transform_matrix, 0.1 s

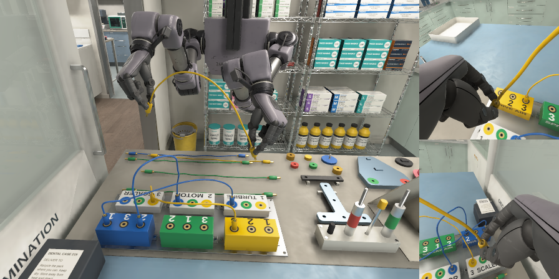R 711 -115 314, 15 40 -90, 91 -42 -4, 0, tips 13 36 124, 21 57 126, 5 45 64, -12 42 58, -28 40 52. L 708 173 225, 33 -28 -90, -57 -82 4, 0, tips 13 -36 124, 21 -58 126, 5 -45 64, -12 -42 57, -28 -40 52. Base. Camera 1245 197 537, -85 -23 -48, -26 97 1
right matrix: 0.394 0.907 0.151 0.711 0.812 -0.420 0.405 -0.115 0.431 -0.037 -0.902 0.314; gripper: 0.000; thumb: 0.013 0.036 0.124; index: 0.021 0.057 0.126; middle: 0.005 0.045 0.064; ring: -0.012 0.042 0.058; little: -0.028 0.040 0.052
left matrix: 0.750 -0.574 0.330 0.708 -0.505 -0.818 -0.276 0.173 0.428 0.040 -0.903 0.225; gripper: 0.000; thumb: 0.013 -0.036 0.124; index: 0.021 -0.058 0.126; middle: 0.005 -0.045 0.064; ring: -0.012 -0.042 0.057; little: -0.028 -0.040 0.052
base: 0.000 0.000 0.000

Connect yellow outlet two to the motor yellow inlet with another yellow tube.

right matrix: 0.394 0.907 0.150 0.709 0.813 -0.420 0.404 -0.116 0.429 -0.037 -0.902 0.313; thumb: 0.015 0.044 0.122; index: 0.020 0.049 0.122; little: -0.027 0.040 0.051
left matrix: 0.751 -0.574 0.328 0.707 -0.504 -0.818 -0.276 0.173 0.427 0.042 -0.903 0.224; thumb: 0.015 -0.044 0.122; index: 0.020 -0.050 0.123; middle: 0.005 -0.045 0.065; ring: -0.012 -0.042 0.056; little: -0.027 -0.040 0.052
base: 0.031 0.006 -0.009
